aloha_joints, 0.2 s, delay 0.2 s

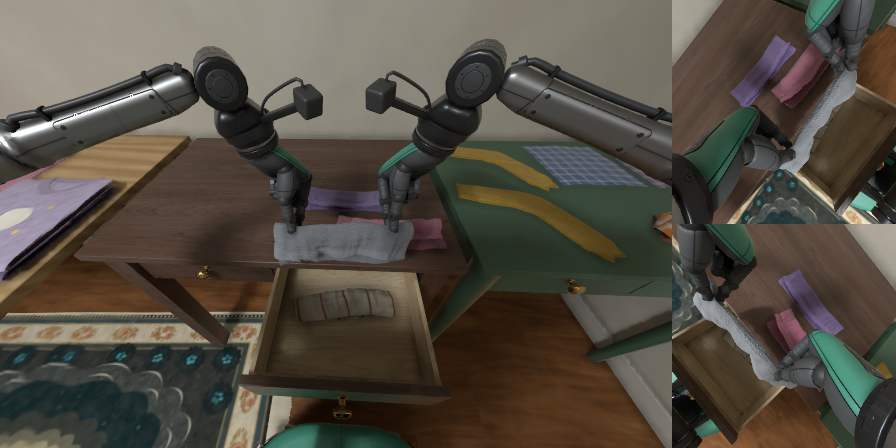R joints 99 43 -73 107 90 -90 46, 468 -74 920, -47 1 -88, 83 36 -43, 0, tips 15 40 126, 16 56 127, 7 45 63, -11 43 56, -22 42 51. L joints 104 48 -78 110 93 -86 44, 463 93 916, -46 0 -89, -82 37 43, 0, tips 17 -35 126, 17 -52 126, 6 -45 62, -10 -43 56, -22 -42 51. Torso joints 155. Base. Head 3 32. Camera 195 5 1195, 69 4 -72, 5 -100 -1
[1.812, 0.835, -1.368, 1.918, 1.629, -1.496, 0.765, 0.00, 0.017, -0.035, 0.126, 0.017, -0.052, 0.126, 0.006, -0.045, 0.062, -0.010, -0.043, 0.056, -0.022, -0.042, 0.051, 1.731, 0.751, -1.266, 1.876, 1.574, -1.566, 0.807, 0.00, 0.015, 0.040, 0.126, 0.016, 0.056, 0.127, 0.007, 0.045, 0.063, -0.011, 0.043, 0.056, -0.022, 0.042, 0.051, 0.155, 0.000, 0.000, 0.000, 0.052, 0.557]

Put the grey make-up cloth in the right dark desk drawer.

[1.794, 0.883, -1.365, 2.025, 1.619, -1.484, 0.822, 0.00, 0.017, -0.052, 0.120, 0.019, -0.037, 0.120, 0.006, -0.045, 0.062, -0.010, -0.043, 0.056, -0.021, -0.042, 0.051, 1.706, 0.799, -1.263, 1.985, 1.565, -1.553, 0.865, 0.00, 0.016, 0.059, 0.120, 0.019, 0.037, 0.121, 0.007, 0.045, 0.063, -0.011, 0.044, 0.055, -0.022, 0.041, 0.052, 0.155, 0.000, 0.000, 0.000, 0.052, 0.557]
